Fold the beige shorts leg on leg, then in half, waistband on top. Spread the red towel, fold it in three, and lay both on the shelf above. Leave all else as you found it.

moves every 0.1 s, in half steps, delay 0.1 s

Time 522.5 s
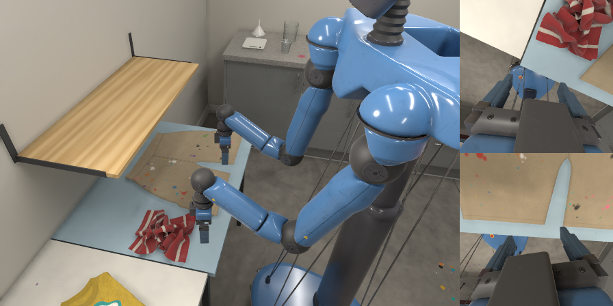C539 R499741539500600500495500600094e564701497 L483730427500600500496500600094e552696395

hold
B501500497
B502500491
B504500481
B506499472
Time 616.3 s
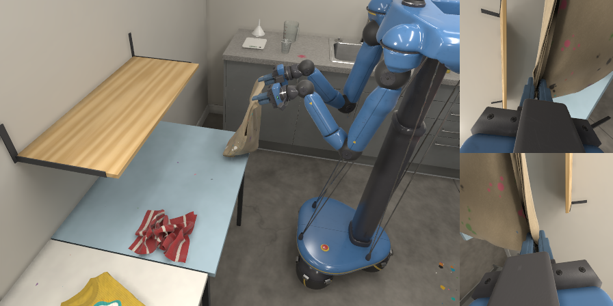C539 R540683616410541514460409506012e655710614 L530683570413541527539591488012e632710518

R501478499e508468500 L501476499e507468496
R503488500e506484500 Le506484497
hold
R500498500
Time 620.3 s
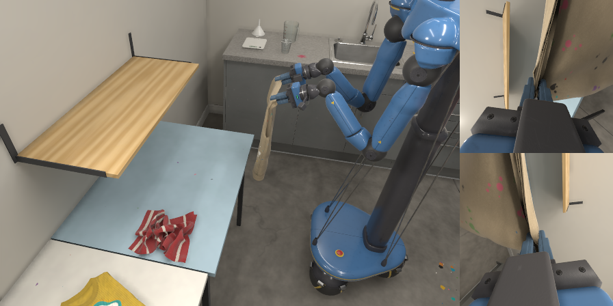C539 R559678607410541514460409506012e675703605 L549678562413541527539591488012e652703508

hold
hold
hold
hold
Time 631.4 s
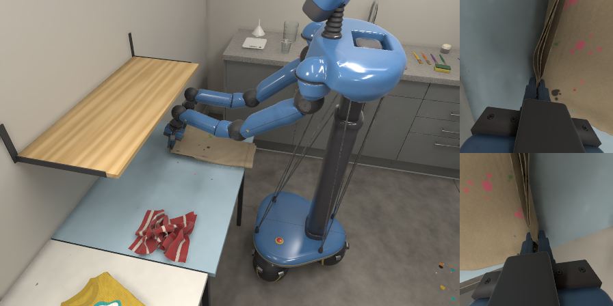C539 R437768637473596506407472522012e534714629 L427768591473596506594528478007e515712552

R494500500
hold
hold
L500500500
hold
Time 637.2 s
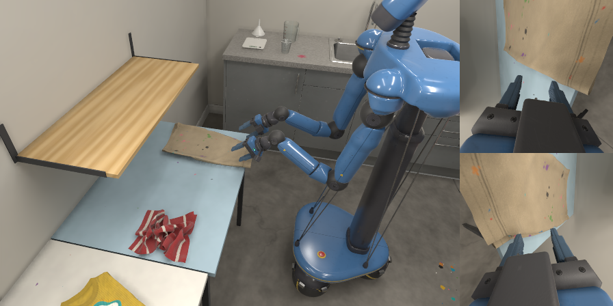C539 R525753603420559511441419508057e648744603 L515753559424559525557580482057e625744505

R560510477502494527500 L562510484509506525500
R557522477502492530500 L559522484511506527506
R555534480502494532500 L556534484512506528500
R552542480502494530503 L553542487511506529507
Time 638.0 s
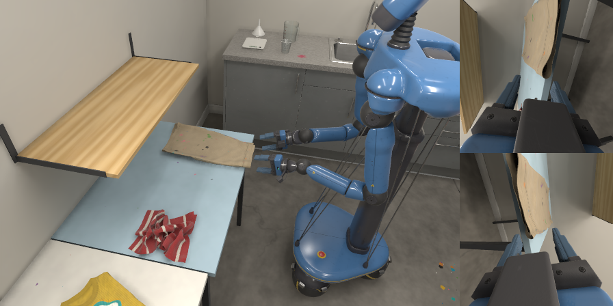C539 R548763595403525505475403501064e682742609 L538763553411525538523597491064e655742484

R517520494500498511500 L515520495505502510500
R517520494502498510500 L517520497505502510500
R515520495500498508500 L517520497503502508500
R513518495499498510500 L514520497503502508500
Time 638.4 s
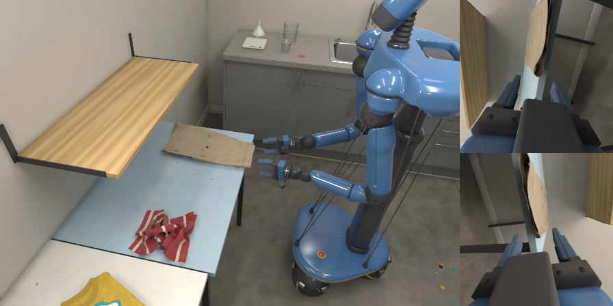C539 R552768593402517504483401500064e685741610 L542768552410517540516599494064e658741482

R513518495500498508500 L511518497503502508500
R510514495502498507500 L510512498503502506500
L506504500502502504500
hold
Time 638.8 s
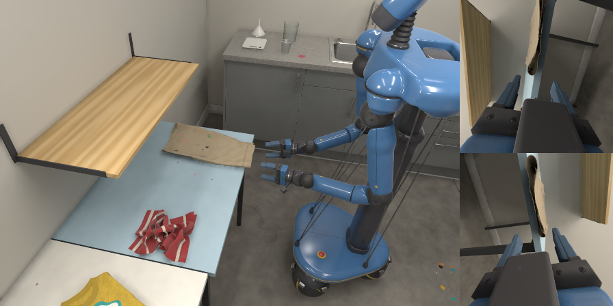C539 R554772592401511502489401500064e686741611 L545772551410511542510599495064e658740481

R500498500
hold
R497500500 L497498503
R494498503499500501500 L495498509501498501500
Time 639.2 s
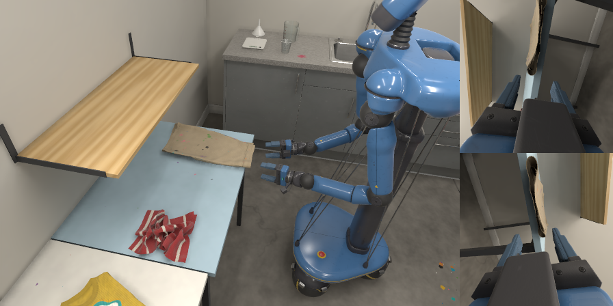C539 R554772592401510502490401500064e686741611 L545772551410510542509599495064e658740481

R487498507499502504500 L489498514
R483498509499502504497 L486496520503498503497
R479496511499502504500 L484496520503498506500
R479496511502502504500 L482496519502498504500
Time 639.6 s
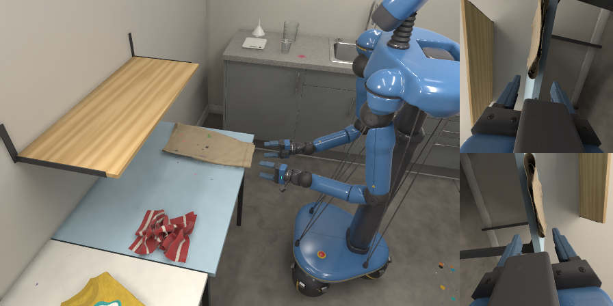C539 R552771593400508503492400501064e684742610 L543771554409508541508600497064e655741482

R480496509502502504500 L481496518502498504500
R479496508500504506496 L481496518502498504496
R478498506 L479498516503498503500
R473496505499502501497 L475498515501498501497
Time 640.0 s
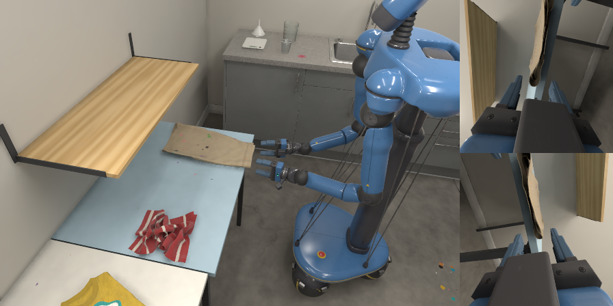C539 R547771595400504505496400500057e680743608 L539770559408504540504600498057e650743485

R470498505499500501500 L474500513
R469498504500500500497 L471498514
R469498504 L472498512
R473498502500500500494 L475498512500500500491
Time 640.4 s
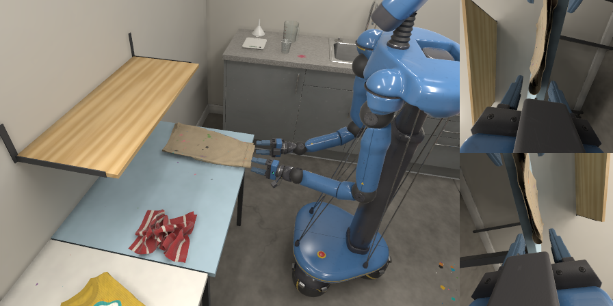C539 R541770596400503505497400501051e674744606 L533770562408503539503600499054e645744490

R480496501 L482496508
R489492500500500500489 L489490503500500500490
R496484502 L496484502
R499474501 L499474501
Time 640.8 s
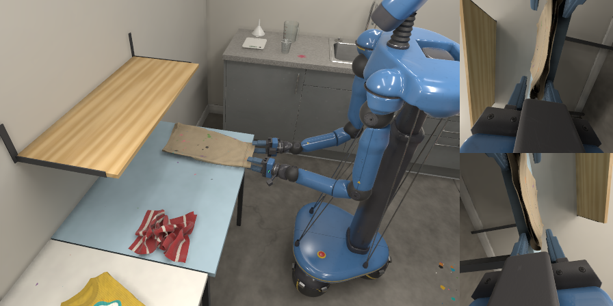C539 R536769596400503505497400501034e670744605 L529769564408504539503600499035e642745493

R494476500 L496478502
R487490502 L489490503500500500497
R482498502 L485498505
R480500503500500500497 L483500506
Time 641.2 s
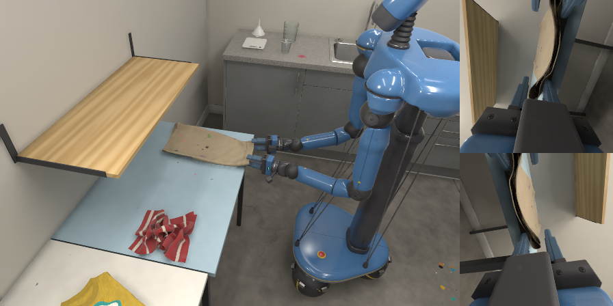C539 R535765597400503505497400501034e670745605 L527765564408503539503600499032e642745493

R484500502 L489500506
hold
hold
hold
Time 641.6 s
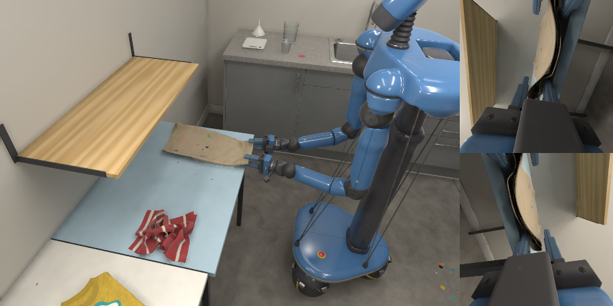C539 R531765597400503505497400501031e667745605 L525765565408504539504600499032e640745494

hold
R500500500500500500490 L500500500500500500489
R500502500 L500504500
R500506500500500500490 L500506500500500500478
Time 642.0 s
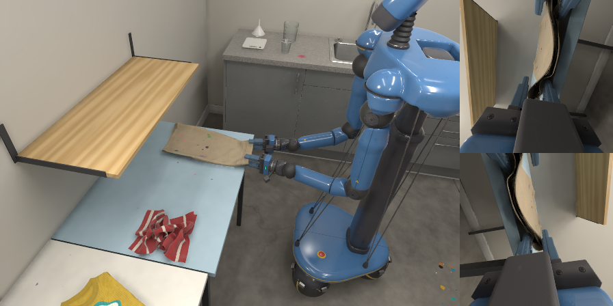C539 R531765597400503505497400501021e667745605 L525765565408504539503600499032e640745494

R500508500 L499508501
R500508500500500500494 L499508501500500500471
R500508500500500500494 L500508500
R500508500 L500506500
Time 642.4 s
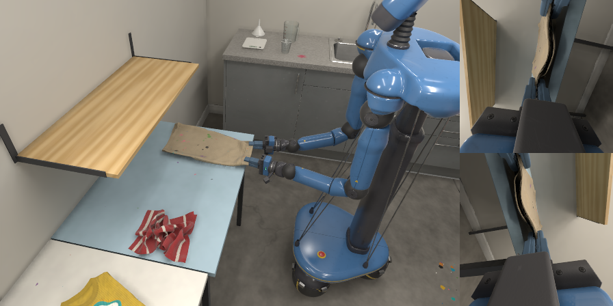C539 R532767597400503505497400501005e667745605 L525767565408504539504600499006e640745495

L500504500
hold
R500500500500500500490
hold
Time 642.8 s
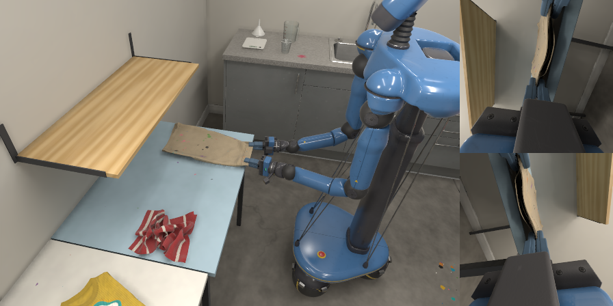C539 R532768597400503505497400501005e667745605 L525768565408504539503600499006e640745495

hold
hold
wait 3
R497494500500500497500 L499492499500500497500
R496486502498500493500 L496486499498500493500
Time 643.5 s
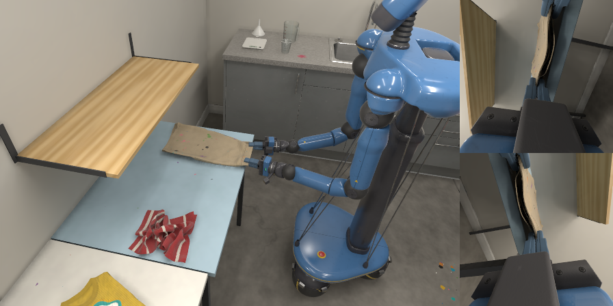C539 R532768597400503505497400501005e667745605 L525768565408504539503600499006e640745495

R496482502497500492500 L496484499497500492500
R497482503500502492500 L496482499498500493500
R497482503500502492500 L496482499498500493500
R497482500497500492500 L496482502498500490500
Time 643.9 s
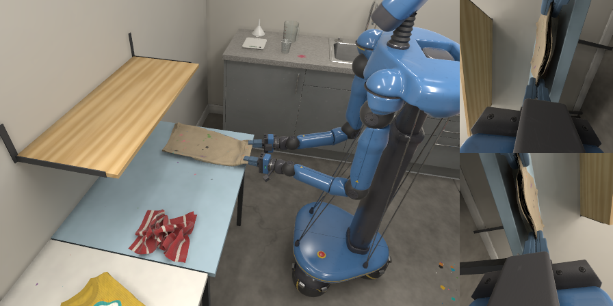C539 R531764598401509506491400502005e667745605 L524765565408509539509600498006e640745495

R496482502497500492500 L496482502498500490500
R494484500500500492500 L496482499497500492500
R492480500498500487500 L493478499498500490500
R489468500497500483500 L490468502497498483500
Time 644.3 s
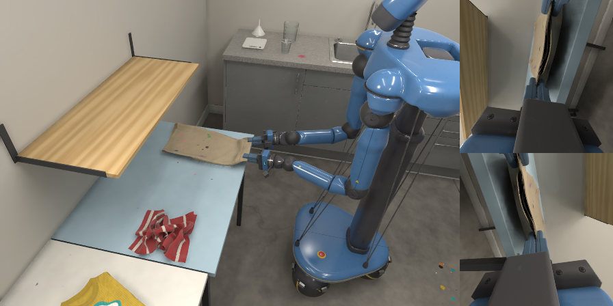C539 R530761598401515506485401504005e667745605 L523761565409516539516599496006e640745495

R486460500495498479500 L486462503495500479500
R484460502495498476500 L485460505494502478500
R482460502495498476500 L482458505494500478500
R477458503494500478500 L479458505495500476500
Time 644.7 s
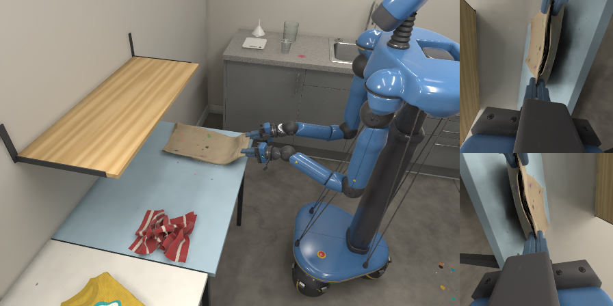C539 R527753598405530505470405507005e661745604 L520753565412530538530595493006e636745498

R475458504495500479500 L476460505497500477500
R473460505495500479500 L472460506495500479500
R472462506495500476500 L469460507495500479500
R469462507495500476500 L468460505494500478500
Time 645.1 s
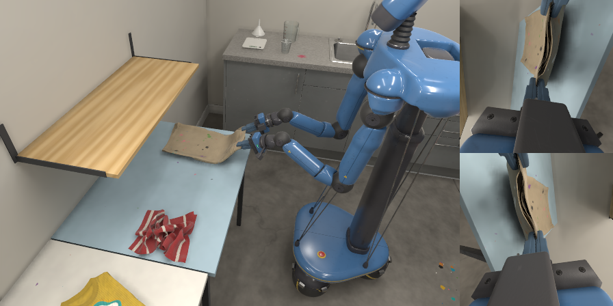C539 R521744599411546503455411510005e648744603 L515744567419546536545589490005e625744505

R469464507495500479500 L468464505495500479500
R475472506495500485500 L473474505497500483500
R482482505498500490500 L483482503497500489500
R493492502500500494500 L493490502
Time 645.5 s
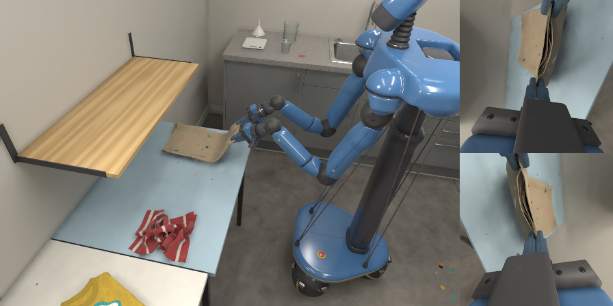C539 R515736600419559500442420513005e632741603 L508736568427559535558580487005e611741512

R500496500
hold
hold
hold
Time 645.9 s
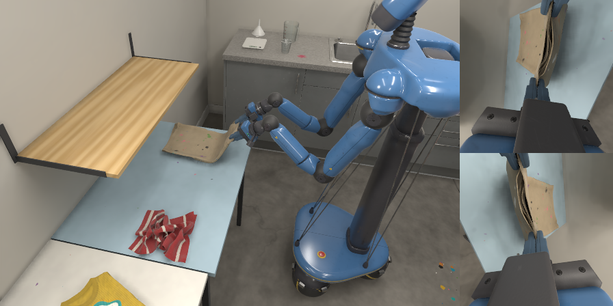C539 R514735601421561500440421513005e629740603 L507735568428560534560579486005e609740514

hold
hold
hold
B501500500
B505500500
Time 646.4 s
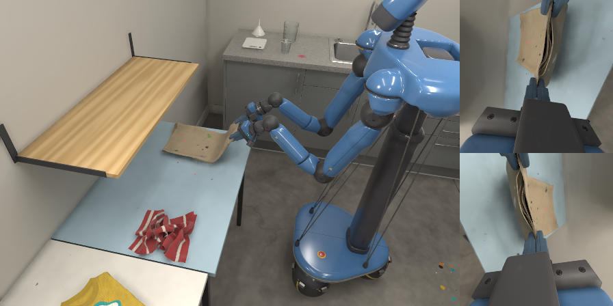C539 R513735601420561500440421513005e629740603 L507735568428560534560579486005e609740514

B510500500
B515500500
B519500500
B523500500
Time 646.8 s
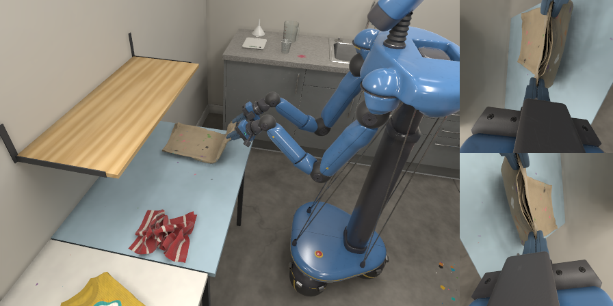C539 R509735602420561500440421513005e626740603 L502735569428560534560579486005e605740515

B527500500
B530500500
B532500500
B534500500
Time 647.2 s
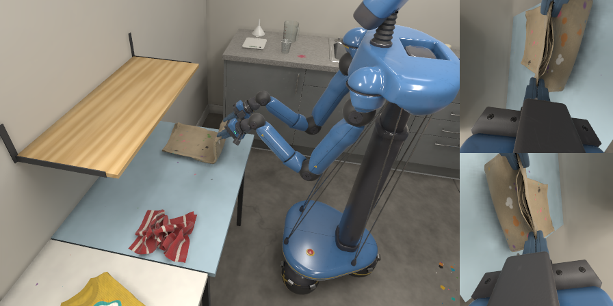C539 R497735605420561500440421513005e614740606 L490735572428560534560579486005e594740517

R500500500 B535500499
B536500499
B536500500
B536500500
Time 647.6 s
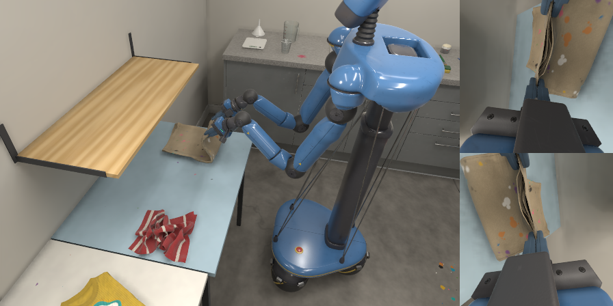C539 R481735608420561501440421514005e599740610 L474735576428560534560579486005e579740521

B535500500
B533500500
B530500500
B527500500
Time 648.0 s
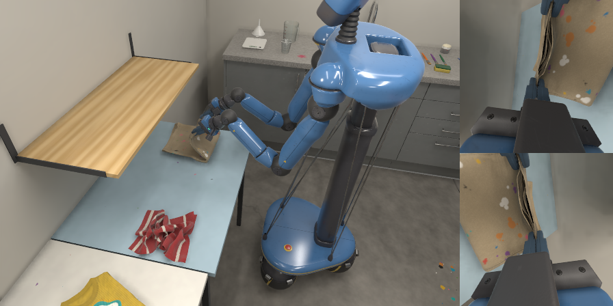C539 R466736612421561500440421514005e584740613 L459736580428561534560579486005e563740524

B524500500
B520500500
L501498499 B516500500
B512500500
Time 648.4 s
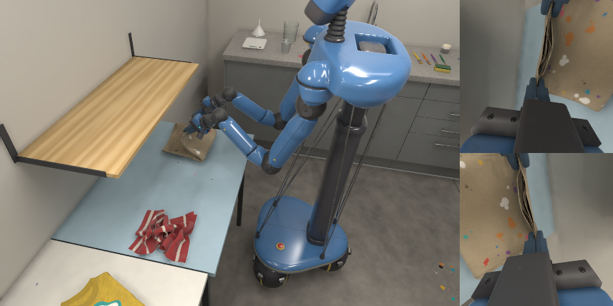C539 R456736614421561500440421514005e573740616 L449736582428561534560579486005e553740527

B507500500
hold
hold
hold
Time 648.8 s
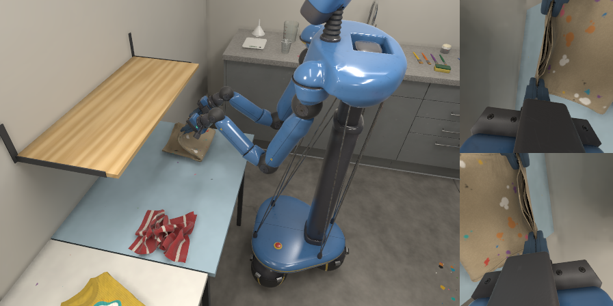C539 R454736615421561500440421514005e570740617 L447735583428561534560579486005e549740528

R493508502498500496500 L493508502498500496500
R480520503498500490500 L480520503498500490500
R470532505497500483500 L470530505497500483500
R468538505495500479500 L466538507495500479500
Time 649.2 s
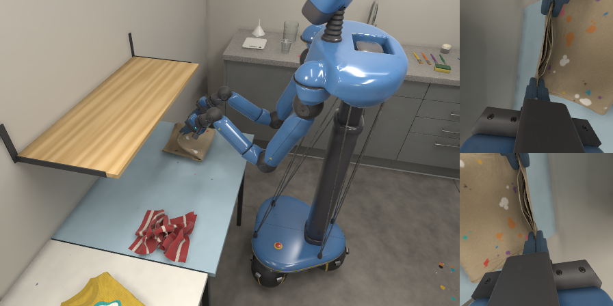C539 R451738615424565500436424514005e568739617 L445738583431564534564576485005e547739529

R469538507495500479500 L466538507495500479500
R470538505495500479500 L468538505495500479500
R472536506495500479500 L470536505495500479500
R473536505495500479500 L475538506495500479500
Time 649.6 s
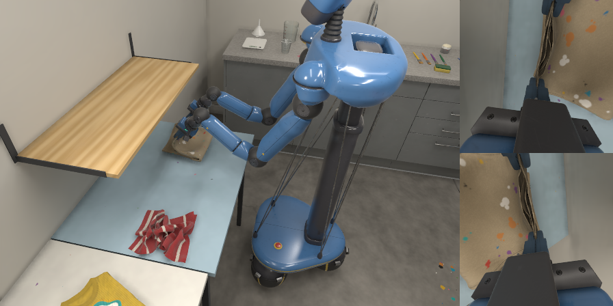C539 R444747617435576497425436517005e557734618 L437747584443576531575564483005e537734532

R476536505494500478500 L475538506494500478500
R478536506495500476500 L476536505495500476500
R479534505495500476500 L479534505495500476500
R480534503495500476500 L482534505495500476500
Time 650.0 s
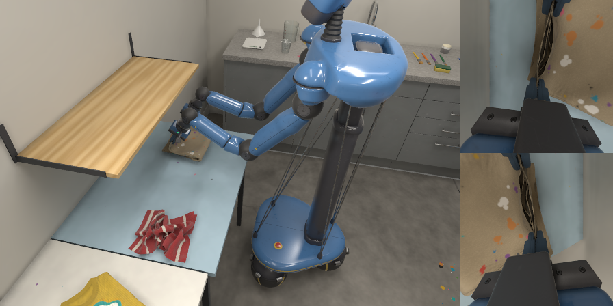C539 R438756618449586494415451519005e546728619 L431756586457586528585549480005e527728536

R482534505495500476500 L483532503495500476500
R485530505494500478500 L483530503494500478500
R489524503495500482500 L489524503495500482500
R493516502497500486500 L493516502497500486500
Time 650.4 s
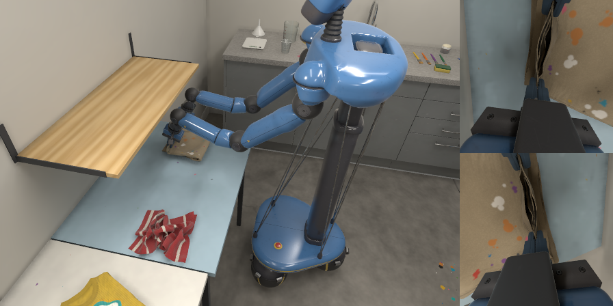C539 R434763619465593490408468521005e535718621 L427763587473593524592532479005e516718539

R497506500
L501500499
hold
hold
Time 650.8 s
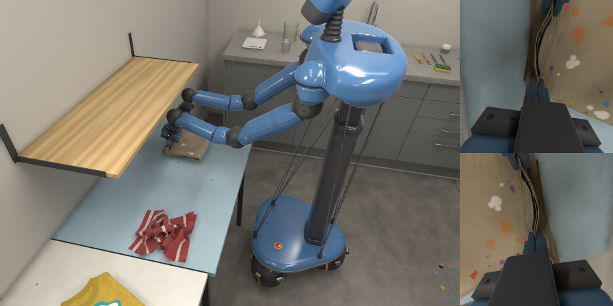C539 R434764619469595489406472521005e531714621 L427764587477595523594528478005e513714541

hold
hold
hold
L500500500
R501500499500500500511 L500500500500500500511
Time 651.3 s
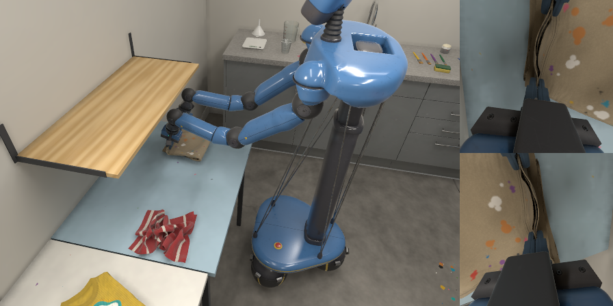C539 R434764619469595489406472521005e531714621 L427764587477595523594528478005e513714541

R496502502 L496500502
R489502503499500499532 L489502503500500497533
R479500505500500500500 L479502505500500500500
R470496505502500504530 L470498505500500506540
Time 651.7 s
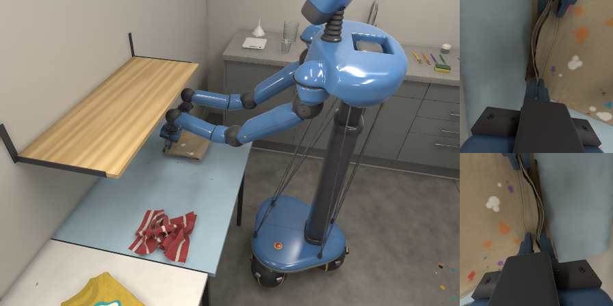C539 R432765619470595489406473521025e530712621 L425765587478595523594527478011e511712541

R469490507503500511500 L469490507503500511531
R471482508503500517505 L471480508505500515520
R480478506505500518500 L480478503505500518500
R490474505505500518500 L490476502503500520500
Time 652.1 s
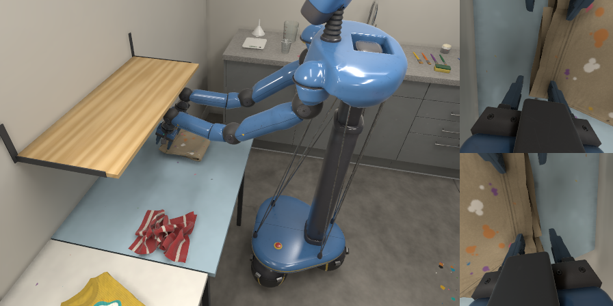C539 R425762621461592491409464521052e528709622 L418762589469592525591536479052e509709542

R499472504503500520500 L497472497503500520500
R502468507503500520503 L498468496505500518503
R503472508505500515500 L500472494505500515500
R503476506503500511500 L501476493503500511500
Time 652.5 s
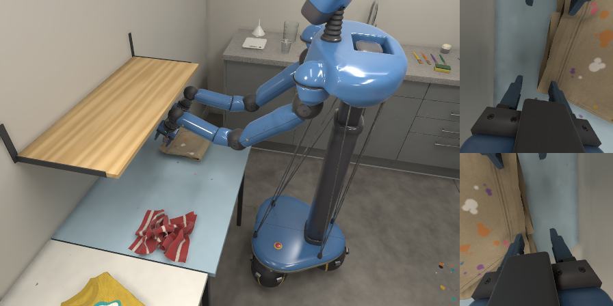C539 R425756622449586494415450519055e534716621 L417756588457586528585549480055e515716540

R501486501502500507500 L501486496502500507500
hold
hold
hold
hold
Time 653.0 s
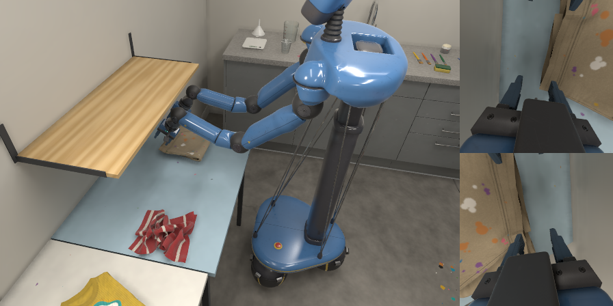C539 R425754623445583495417447519055e536719621 L417754587453583529582553481055e517719538

hold
L499500501
hold
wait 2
L501498499 B501501500
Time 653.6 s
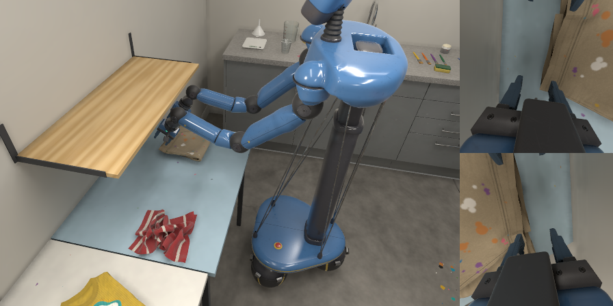C539 R425754623445583495417447519055e536719621 L417754588453583529582553481055e517719539

B500505500
B500511500
B499518500
R501498496 B499525500
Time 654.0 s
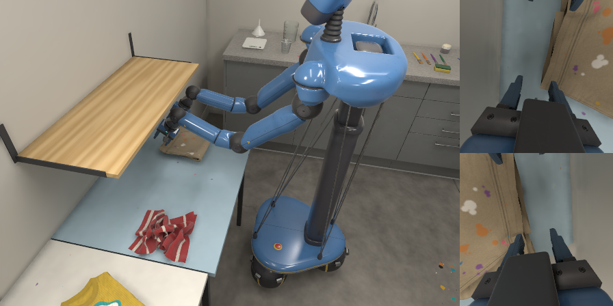C539 R425754621445583494417447519055e536719619 L417754586453583529582553481055e516719536

B498532501
B498538501
B498542500
B498547500
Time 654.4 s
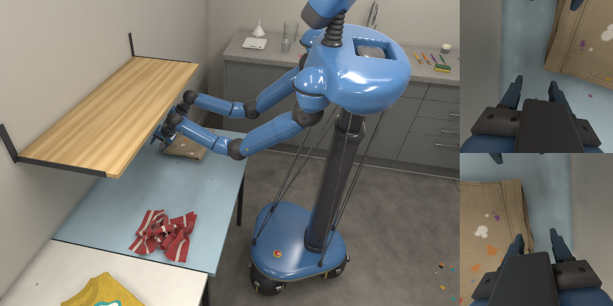C539 R422754607445583494417447518055e533719606 L414754572453583529582553481055e514719523

B498551500
B498555500
B498559501
B497562501
